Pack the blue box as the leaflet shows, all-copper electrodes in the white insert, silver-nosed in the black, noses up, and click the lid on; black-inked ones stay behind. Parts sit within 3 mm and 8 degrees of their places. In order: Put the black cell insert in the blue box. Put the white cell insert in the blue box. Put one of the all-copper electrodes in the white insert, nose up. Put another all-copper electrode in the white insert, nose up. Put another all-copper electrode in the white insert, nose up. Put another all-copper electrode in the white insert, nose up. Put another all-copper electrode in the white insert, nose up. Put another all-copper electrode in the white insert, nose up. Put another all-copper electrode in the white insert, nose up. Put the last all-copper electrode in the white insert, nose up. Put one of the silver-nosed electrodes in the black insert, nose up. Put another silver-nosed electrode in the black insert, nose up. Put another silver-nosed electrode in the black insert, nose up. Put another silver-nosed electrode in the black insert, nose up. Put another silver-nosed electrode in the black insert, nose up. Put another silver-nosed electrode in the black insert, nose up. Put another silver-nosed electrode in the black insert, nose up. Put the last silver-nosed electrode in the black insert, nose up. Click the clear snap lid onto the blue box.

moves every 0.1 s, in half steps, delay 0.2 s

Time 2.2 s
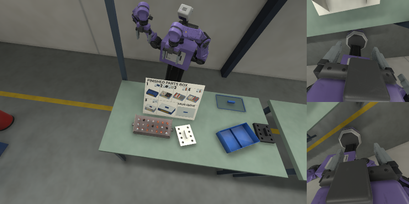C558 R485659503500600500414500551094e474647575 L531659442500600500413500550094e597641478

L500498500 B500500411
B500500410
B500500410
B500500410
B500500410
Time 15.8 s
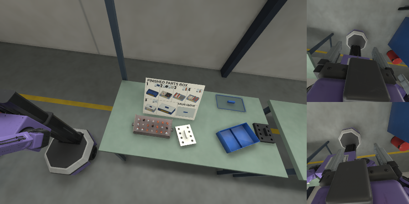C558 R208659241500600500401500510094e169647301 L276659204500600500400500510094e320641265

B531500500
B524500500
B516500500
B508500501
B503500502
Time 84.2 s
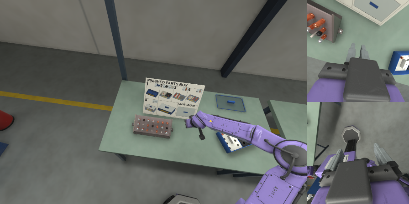C558 R700592153500600500555500417094e678580084 L562701329501597525599497510019e606597266

L363500481520516502497e398484528
L366504473521516503500e394490524
L369512463521516503500e390496522
L376520458521516503500e392504518
L390530454521516503500e395514518
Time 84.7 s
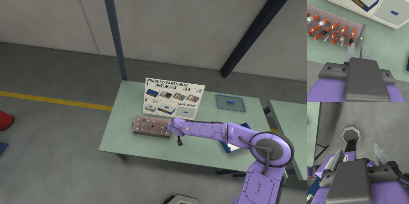C558 R700592153500600500555500417094e678580084 L534701325503592538600497499019e585594272

L410538464520516502500
L434544478515512502505
L457542494511508502500
L479534504
L492522507503502502497
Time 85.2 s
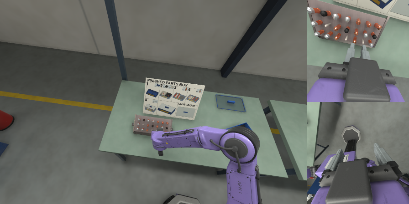C558 R700592153500600500555500417094e678580084 L516710319506587549599499488024e566598275

L499512506
L501508503
L500504500
hold
hold
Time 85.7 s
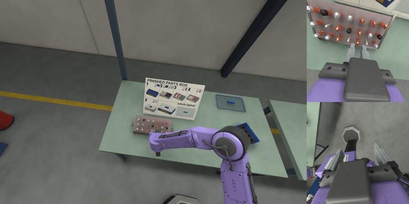C558 R700592153500600500555500417094e678580084 L515712320506586550599500488021e564601276

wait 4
L501504505
L501510510
L501520514
L502526517
L502532520
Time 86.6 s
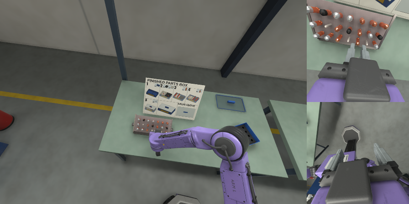C558 R700592153500600500555500417094e678580084 L515713321506586550599500488021e563602277

L503534518
L502530517
L502524513
hold
L501506503
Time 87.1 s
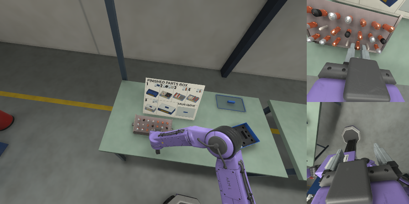C558 R700592153500600500555500417094e678580084 L516720325506586550599500488021e561606279

hold
L500500500500500500479
hold
hold
hold
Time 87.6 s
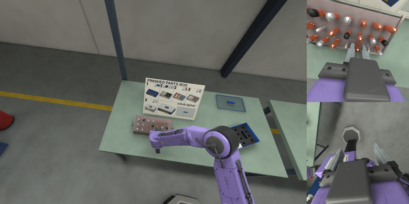C558 R700592153500600500555500417094e678580084 L516721325506586550599500488013e560607279

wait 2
L500488493
L497474485
L497450473
L499434462497500501500
L514420464496498500500
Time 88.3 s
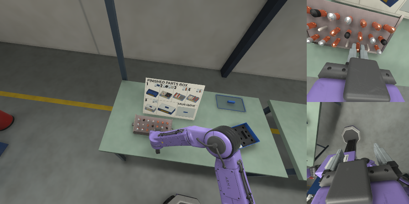C558 R700592153500600500555500417094e678580084 L515716323506586550599500488013e562604278

L531416474491494499500
L564424498487490499500e591448472
L590440520480486498500e608462473
L613456533478484499500e617476473
L625470536476482498500e616490472
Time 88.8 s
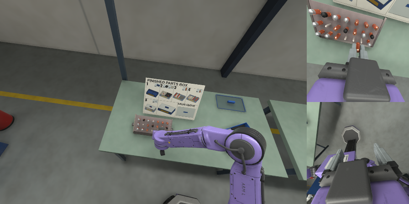C558 R700592153500600500555500417094e678580084 L523702320504589545600499493013e576593272

L632480528478484499500e615498470
L636486521480484498500e610504467
L637492511480486498500e605510462
L640496505483486497500e598514460
L639500500483486497500e592518457
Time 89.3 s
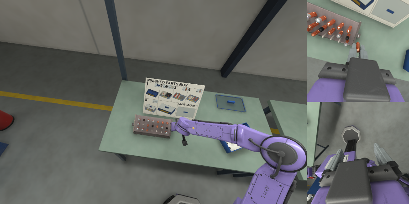C558 R700592153500600500555500417094e678580084 L553697326500595530600498506013e600592266

L640502498483486497500
L638506493482488499500
L638508490485488498500
L638510485485488498500e567524453
L639512484487488499500
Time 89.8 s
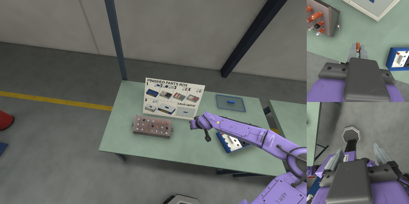C558 R700592153500600500555500417094e678580084 L579697325499598520599498514013e617596257

L640512482487490499500
L638514481488490497500
L638514478488490497500e541526466
L636516477488490497500e537528468
L636518477488490497500e535530472
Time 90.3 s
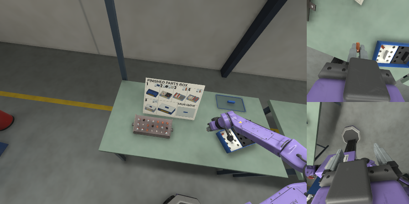C558 R700592153500600500555500417094e678580084 L610700322499600510597499523013e628601248

L635520475488490497500e529530478
L625524476489492498500
L610530478491492499500
L584538482494494499500
L560540489494496499500
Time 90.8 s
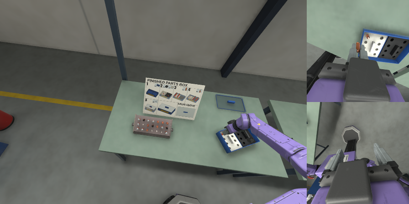C558 R700592153500600500555500417094e678580084 L634705317499600502596500529013e635608243

L536536493497498498500
L517528498
L507518500
L501510498
hold
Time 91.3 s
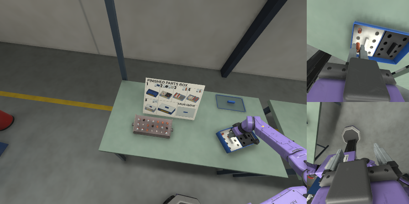C558 R700592153500600500555500417094e678580084 L642712316500600500595500530013e636613245

L498502499
hold
hold
L500510500
L500522500
L499540497e506526506
